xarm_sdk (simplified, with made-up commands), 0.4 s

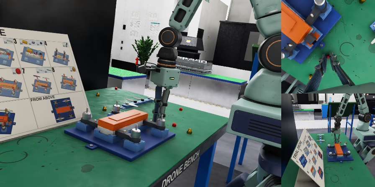R 349 52 22, -1 0 -100, 82 -58 -1, 14. Base. Camera -10 855 287, 47 -86 -21, -85 -50 13
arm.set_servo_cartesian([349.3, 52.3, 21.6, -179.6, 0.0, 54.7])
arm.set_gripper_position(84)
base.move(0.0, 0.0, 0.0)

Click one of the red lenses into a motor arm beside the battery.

arm.set_servo_cartesian([349.1, 52.7, 27.2, -179.6, -0.1, 54.7])
arm.set_gripper_position(50)
base.move(-0.1, -0.2, 0.0)
